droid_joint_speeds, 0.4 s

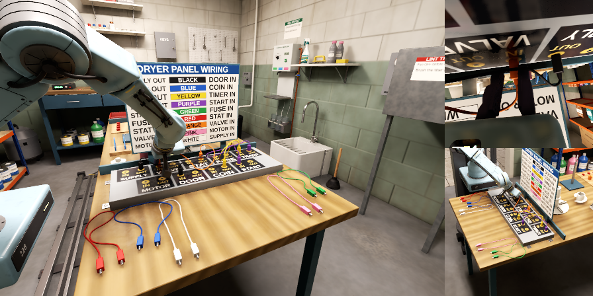R joints 35 54 55 109 -18 44 -102, 522 128 54, -15 60 -79, -97 -22 1, 21. Torso joints 446. Base. Camera 445 -574 358, 40 85 -35, 91 -42 1

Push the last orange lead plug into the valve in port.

[0.09, -0.42, -0.01, 0.00, -0.07, 0.27, 0.06, 0.71, 0.000, 0.000, 0.000, 0.000]
